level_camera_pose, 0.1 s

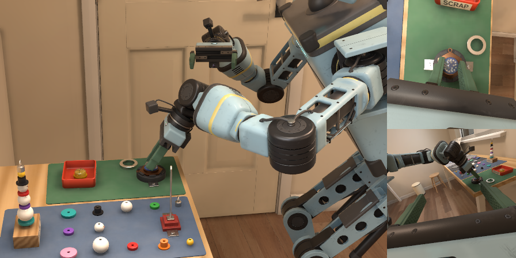R 71 574 1702, -8 7 -99, -100 6 8, 110. L -85 717 1358, -53 85 -3, -3 1 100, 28. Camera 758, 1 42 91, 100 -3 0
R518644675492507401400506508110 L479679589447585497497501600028

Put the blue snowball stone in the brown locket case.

R518643675 L479679589447585497497501600040
